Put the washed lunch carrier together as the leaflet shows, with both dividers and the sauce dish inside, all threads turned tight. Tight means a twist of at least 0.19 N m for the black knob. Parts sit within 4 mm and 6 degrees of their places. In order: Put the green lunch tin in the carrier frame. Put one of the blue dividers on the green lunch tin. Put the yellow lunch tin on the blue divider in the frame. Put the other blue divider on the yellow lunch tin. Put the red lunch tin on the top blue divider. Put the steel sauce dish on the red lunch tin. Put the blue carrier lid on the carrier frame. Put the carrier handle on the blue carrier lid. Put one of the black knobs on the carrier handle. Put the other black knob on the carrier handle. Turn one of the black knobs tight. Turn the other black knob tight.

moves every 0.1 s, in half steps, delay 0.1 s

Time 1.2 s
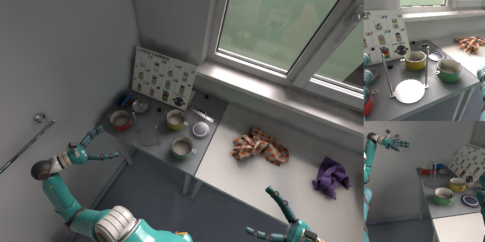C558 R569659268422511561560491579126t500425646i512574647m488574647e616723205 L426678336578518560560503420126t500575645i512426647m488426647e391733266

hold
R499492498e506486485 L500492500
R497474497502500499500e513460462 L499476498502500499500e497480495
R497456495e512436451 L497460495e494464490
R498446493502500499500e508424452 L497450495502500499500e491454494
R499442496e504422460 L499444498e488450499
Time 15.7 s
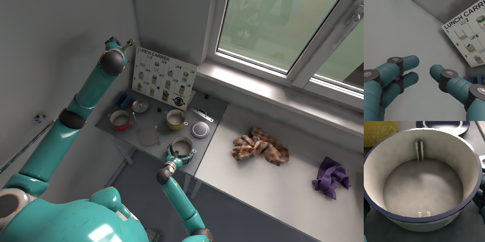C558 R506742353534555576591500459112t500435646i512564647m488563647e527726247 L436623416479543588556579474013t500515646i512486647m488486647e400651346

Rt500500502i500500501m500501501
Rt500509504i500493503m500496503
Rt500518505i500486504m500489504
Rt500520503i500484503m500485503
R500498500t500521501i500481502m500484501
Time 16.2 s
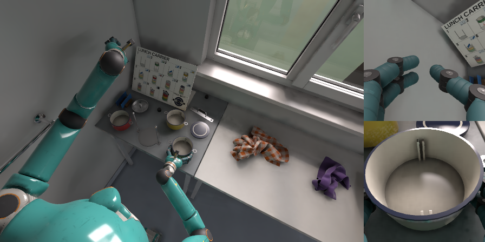C558 R506742353534555576591500459109t500436648i512563648m488561649e527726247 L436623416479543588556579474013t500515646i512486647m488486647e400651346

R499486497
R498468495
R494450495501502498500e506490516
R490438493e503488526
R483420494e498486537
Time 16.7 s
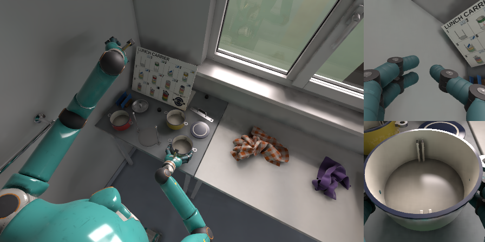C558 R505732351535554576591500458108t500436647i512562648m488560648e528724250 L436623416479543588556579474013t500515646i512486647m488486647e400651346

R475408497500502500500e490484550
R469400501e481478564
R464400501500504500500e474472574
R459402503e467466581
R453408507500504500500e459462583
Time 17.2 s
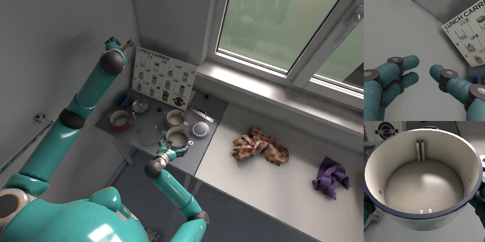C558 R496705351537555575590500456108t500436647i512562648m488560648e522717268 L436623416479543588556579474013t500515646i512486647m488486647e400651346

R450422508500504500500e454462576
R449436509503504499500e418490552
R446444512503504499500e359522529
R430448514500506500500e331518521
R413456517500506500500e349492520
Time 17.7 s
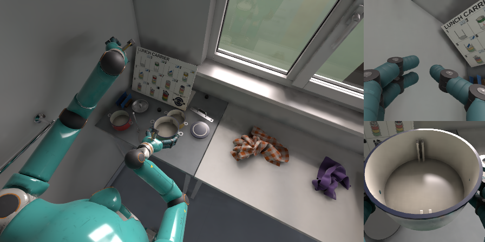C558 R480688353539555574588500453108t500436647i512562648m488560648e493715282 L436623416479543588556579474013t500515646i512486647m488486647e400651346

R402474521501506498500
R400500524501506498500
R410526529503506499500
R419550531502504501500
R445566534500504500500e482504492
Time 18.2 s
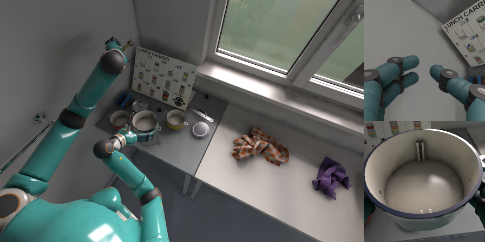C558 R455690360544554572585500448108t500436647i512562648m488560648e471711284 L436623416479544588556579474013t500515646i512486647m488486647e400651346

R467570533e502506496
R490556526502502501500e509508495
R500536515
R501516507
hold
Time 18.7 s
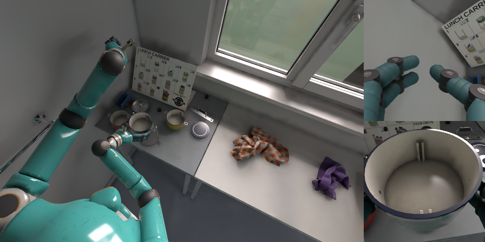C558 R451703366546554571584500446108t500436647i512562648m488560648e471712283 L436623416479543588556579474013t500515646i512486647m488486647e400651346

hold
hold
hold
R501488507501504498500
R503480517504508497500
R510484527503506499500
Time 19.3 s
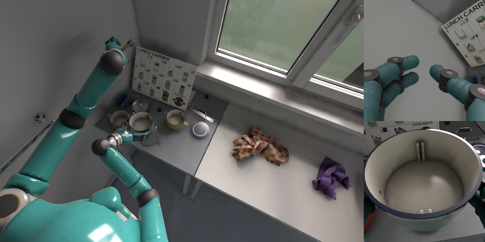C558 R451701368548553570583500444108t500436647i512562648m488560648e470710284 L436623416479543588556579474013t500515646i512486647m488486647e400651346

R517496530
R513506519500502500500
R506512507
R500514500
R498518499
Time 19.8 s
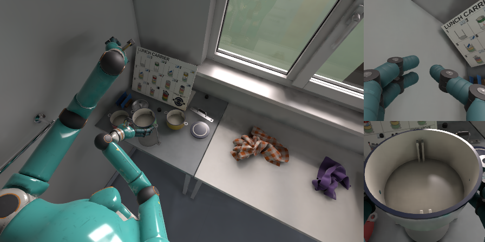C558 R454702373549553569582500442108t500436647i512562648m488560648e471709286 L436623416479543588556579474013t500515646i512486647m488486647e400651346

R500530500
R500544500
R501562498e513524482
R501574498
R500582500
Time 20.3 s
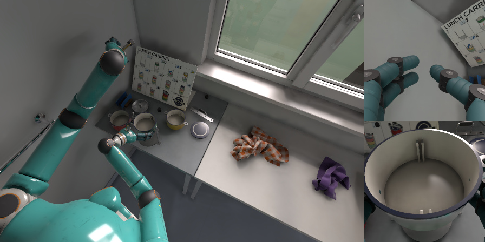C558 R454717373549553569581500442108t500436647i512562648m488560648e472714281 L436623416479544588556579474013t500515646i512486647m488486647e400651346

R498580499
R499576497
R499570497e508516484
R500554500
R500534500
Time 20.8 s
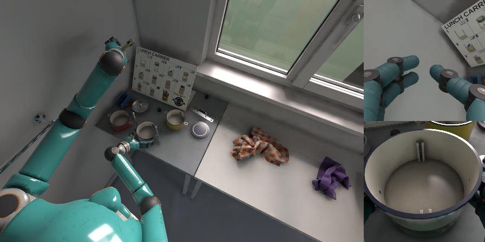C558 R454737373550553569581500442108t500436647i512562648m488560648e473719276 L436623416479544588556579474013t500515646i512486647m488486647e400651346

R498522499500498500500
R498518499e510500502
R500510500e511496505
hold
hold
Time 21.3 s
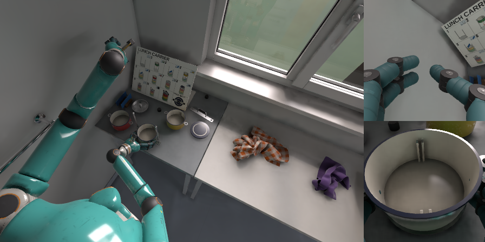C558 R454740373549553570582500443108t500436647i512562648m488560648e474719276 L436623416479543588556579474013t500515646i512486647m488486647e400651346

hold
Rt500516502i500487501m500489501 L499514502499500497500
R502500501t500505501i500496501m500496501 L499534506
Rt500499500i500501500m500501500 L499560513496498494500
Rt500498500i500502500m500502500 L497578516495498491500
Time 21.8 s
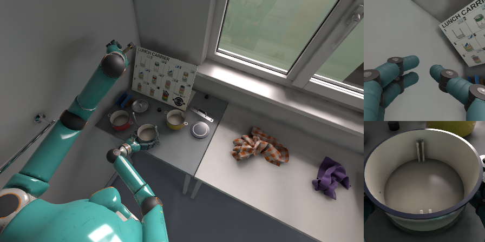C558 R454740373549553570582500443111t500435646i512564647m488561648e474719276 L435631417480545587558577474013t500515646i512486647m488486647e399656347

Rt500497500i500503500m500503500 L496592518494498489500
R499498497t500497500i500503500m500504500 L495600520495496487500
R492498488m500502500 L495602520493496486500
R485498475t500498500m500502500 L495600520492496485500e484558492
R480490467500498500500i500501500m500502500 L495600520490494484500e482554492
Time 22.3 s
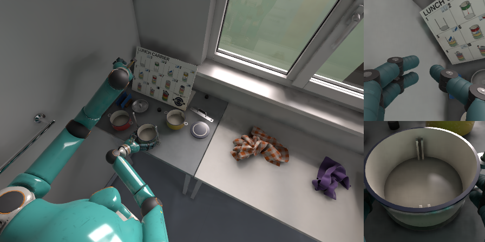C558 R452740370549553570582500443119t500431646i512567647m488565648e474721274 L434658422483553583568567471013t500515646i512486647m488486647e395675345

R485478462500492500500m500503499 L493602519491494482500e485554489
R502458459497486501500t500500499 L492602518491494482500
R523438460495478502500i500501499 L490598517491494482500
R550438464495474502500e571520480 L489600519489492482500
R573446470497474501500m500501500e586516481 L486602520487492481500
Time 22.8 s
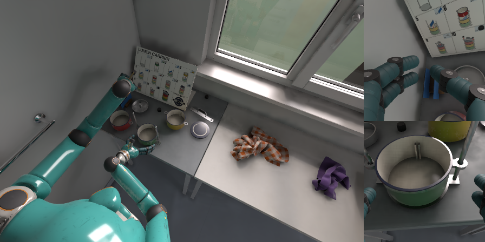C558 R456728359536555575590500457121t500430645i512568647m488568647e484727268 L432686428488562577580552471013t500515646i512486647m488486647e391689341

R587458479497476501500e589514475 L481598522487492481500
R593470481497480501500e588510472 L476598522488492483500
R598478484497482501500e590504467 L469596525488492483500
R599484486500484500500e587500461 L461588526489492482500
R601488487500486500500e585496456 L453578531488490483500
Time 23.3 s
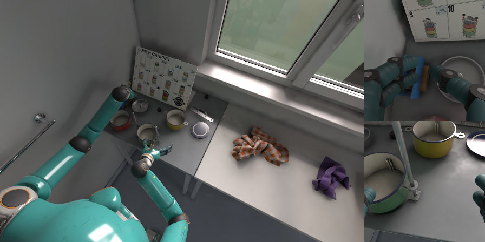C558 R478720354522557579597500474122t500430645i512569646m488569647e504729262 L425710433493572569589536472013t500515646i512486647m488486647e389696338

R599494486499486502500e581492454 L448568531489492486500
R594494487500490500500e574488455 L455542525493494490500
R584496486500492500500 L466528515496496494500
R562494489500494500500 L483510508
R541498493
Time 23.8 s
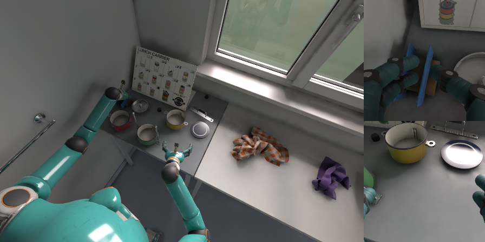C558 R503718351513557581599500485122t500430645i512569646m488569647e525726249 L414724439497577564594525475013t500515646i512486647m488486647e384698338

R519500498500498500500
hold
hold
R500500500
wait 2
Rt500495500i500504500m500504500 L495510506
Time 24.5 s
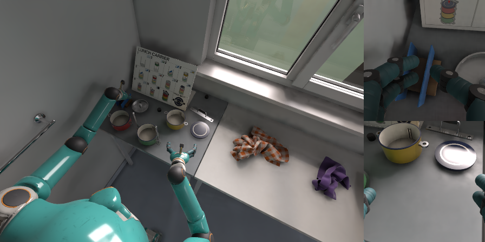C558 R507718350511557581599500486122t500430645i512569646m488569647e529725246 L414724439497577564594525475013t500515646i512486647m488486647e384698338

L490522513
L491536515499500502500
L498544514
L502542510
L500536504
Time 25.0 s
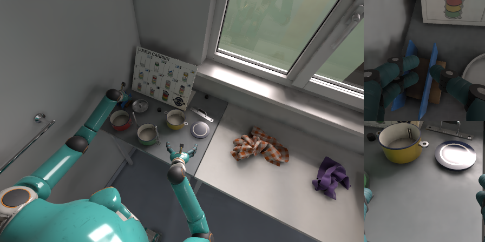C558 R507718350511557581599500486126t500425645i512573646m488573647e529725246 L413733443496577563593525475013t500515646i512486647m488486647e385698338

L500530500
L500526500
L500516500
hold
hold
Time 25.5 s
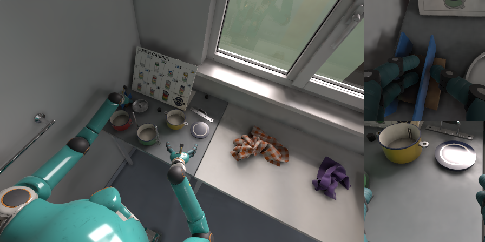C558 R507718350511557581599500486126t500425645i512573646m488573647e529725246 L413739443496577564593525475013t500515646i512486647m488486647e386699337

hold
Lt500495500i500505500m500505500
hold
Lt500495500i500506500m500506500
Lt500495500i500506500m500506500
Lt500495500i500506500m500506500
Lt500497499i500502499m500502499
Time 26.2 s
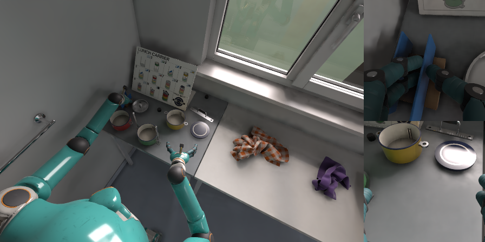C558 R507718350511557581599500486126t500425645i512573646m488573647e529725246 L413739443496577564593525475001t500510646i512491647m488492647e386699337

Lt500493496i500505497m500505497
Lt500488493i500508495m500508495
L500490500t500487493i500509495m500509495
L500474500501498498500i500509496m500509496
L506460496
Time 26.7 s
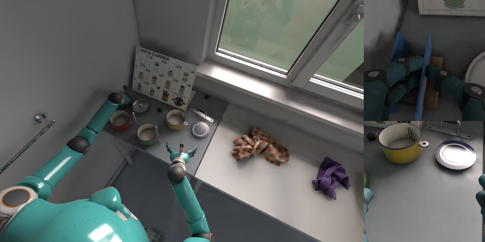C558 R507718350511557581599500486126t500425645i512573646m488573647e529725246 L413738443496577563593525475000t500508645i512493646m488493646e386699337

L518454489
L539454478498502499500
L563454463497504496500
L579454453497506496500e524500496
L585456451495508496500
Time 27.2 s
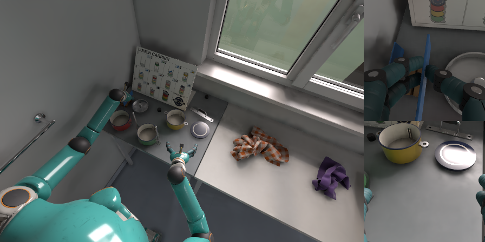C558 R507718350511557581599500486126t500425645i512573646m488573647e529725246 L423725437499578563594523474000t500508645i512493646m488493646e389698337

L587458446496508494500
L584462442496508494500
L581466436494510493500
L577470430493512490500
R500500500 L568478419493514490500
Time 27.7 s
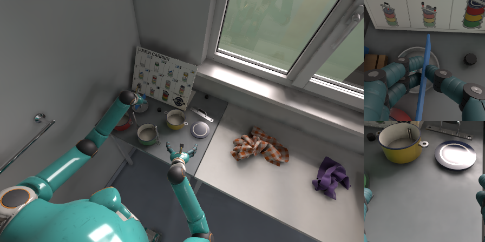C558 R507718350511557581599500486126t500425645i512573646m488573647e529725246 L445715423507579560593517466000t500508645i512493646m488493646e397699335

L558490412493514490500e512530475
L543502403494514489500e500544467
L525512399494514489500e491556458
L506524401493514490500
L488534408495512491500
